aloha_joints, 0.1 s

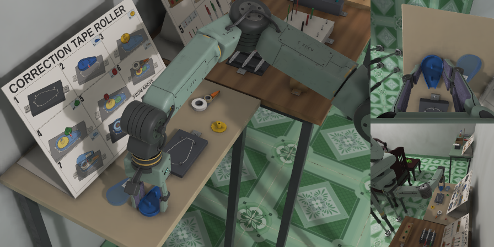R joints 1 105 -93 98 -75 85 -9, 564 394 800, 0 0 -100, 96 27 0, 49. Torso joints 553. Camera 61 898 1755, 44 -55 -71, -78 -62 -1
[0.010, 1.840, -1.617, 1.717, -1.307, 1.484, -0.153, 0.41, 0.553]

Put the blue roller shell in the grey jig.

[0.013, 1.854, -1.601, 1.711, -1.291, 1.498, -0.153, 0.39, 0.553]
